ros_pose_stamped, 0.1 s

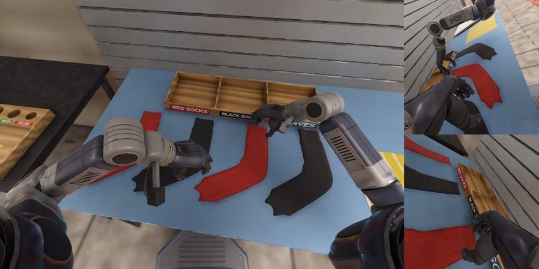R 493 -225 855, 0 0 -100, 81 59 0, 48, tips 15 16 124, 21 78 126, 4 78 125, -12 79 122, -27 81 109. L 293 26 912, 0 1 -100, -34 94 1, 47, tips 15 -16 124, 21 -78 126, 4 -78 125, -12 -79 122, -27 -81 109. Base. Head 0 55. Camera 105 -1 1377, 57 0 -82, 0 -100 0
right_pose: {position: {x: 0.4927, y: -0.2251, z: 0.8547}, orientation: {x: 0.454, y: 0.891, z: 0.001, w: 0.002}}
right_gripper: {position: 0.0477}
right_thumb: {thumb_x: 0.0150, thumb_y: 0.0155, thumb_z: 0.1245}
right_index: {index_x: 0.0209, index_y: 0.0784, index_z: 0.1256}
right_middle: {middle_x: 0.0041, middle_y: 0.0781, middle_z: 0.1254}
right_ring: {ring_x: -0.0124, ring_y: 0.0792, ring_z: 0.1217}
right_little: {little_x: -0.0271, little_y: 0.0812, little_z: 0.1092}
left_pose: {position: {x: 0.2934, y: 0.0262, z: 0.9115}, orientation: {x: 0.175, y: -0.985, z: -0.004, w: 0.000}}
left_gripper: {position: 0.0473}
left_thumb: {thumb_x: 0.0151, thumb_y: -0.0159, thumb_z: 0.1245}
left_index: {index_x: 0.0209, index_y: -0.0783, index_z: 0.1256}
left_middle: {middle_x: 0.0041, middle_y: -0.0781, middle_z: 0.1254}
left_ring: {ring_x: -0.0124, ring_y: -0.0791, ring_z: 0.1217}
left_little: {little_x: -0.0273, little_y: -0.0807, little_z: 0.1093}
base: {forward: 0.0000, left: 0.0000, turn_left: 0.000}
head: {pan: -0.001, tilt: 0.961}

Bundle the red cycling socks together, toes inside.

right_pose: {position: {x: 0.4928, y: -0.2252, z: 0.8505}, orientation: {x: 0.454, y: 0.891, z: 0.000, w: 0.002}}
right_gripper: {position: 0.0481}
right_thumb: {thumb_x: 0.0151, thumb_y: 0.0152, thumb_z: 0.1245}
right_index: {index_x: 0.0210, index_y: 0.0786, index_z: 0.1256}
right_middle: {middle_x: 0.0041, middle_y: 0.0786, middle_z: 0.1249}
right_ring: {ring_x: -0.0124, ring_y: 0.0788, ring_z: 0.1217}
right_little: {little_x: -0.0270, little_y: 0.0810, little_z: 0.1092}
left_pose: {position: {x: 0.2882, y: -0.0096, z: 0.8817}, orientation: {x: 0.112, y: -0.994, z: 0.000, w: 0.002}}
left_gripper: {position: 0.0476}
left_thumb: {thumb_x: 0.0152, thumb_y: -0.0156, thumb_z: 0.1245}
left_index: {index_x: 0.0209, index_y: -0.0785, index_z: 0.1256}
left_middle: {middle_x: 0.0041, middle_y: -0.0785, middle_z: 0.1249}
left_ring: {ring_x: -0.0124, ring_y: -0.0789, ring_z: 0.1216}
left_little: {little_x: -0.0272, little_y: -0.0806, little_z: 0.1093}
